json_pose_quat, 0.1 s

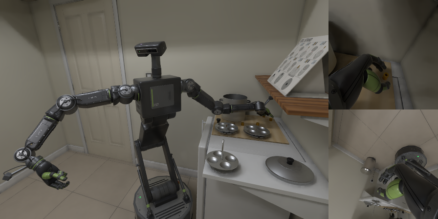R 300 -591 914, 64 77 -3, -12 6 -99, 17, tips 15 31 124, 24 62 125, 6 63 126, -10 40 66, -22 39 59. L 248 882 920, 32 70 -64, 90 -43 -2, 38, tips 15 -20 124, 24 -74 125, 6 -74 126, -10 -40 67, -21 -39 60. Base. Camera 1035 -405 1450, -86 38 -34, 42 91 -4
{"right": {"position": [0.300, -0.591, 0.914], "rotation": [0.667, -0.659, 0.288, -0.195], "gripper": 0.017, "thumb": [0.015, 0.031, 0.124], "index": [0.024, 0.062, 0.125], "middle": [0.006, 0.063, 0.126], "ring": [-0.010, 0.040, 0.066], "little": [-0.022, 0.039, 0.059]}, "left": {"position": [0.248, 0.882, 0.920], "rotation": [0.232, -0.769, -0.480, -0.354], "gripper": 0.038, "thumb": [0.015, -0.020, 0.124], "index": [0.024, -0.074, 0.125], "middle": [0.006, -0.074, 0.126], "ring": [-0.010, -0.040, 0.067], "little": [-0.021, -0.039, 0.060]}, "base": [0.000, 0.000, 0.000]}

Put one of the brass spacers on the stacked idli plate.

{"right": {"rotation": [0.667, -0.659, 0.289, -0.195], "index": [0.024, 0.063, 0.125], "little": [-0.021, 0.039, 0.059]}, "left": {"position": [0.247, 0.887, 0.918], "rotation": [0.233, -0.769, -0.479, -0.353], "gripper": 0.039, "thumb": [0.015, -0.020, 0.125], "index": [0.024, -0.073, 0.125]}}
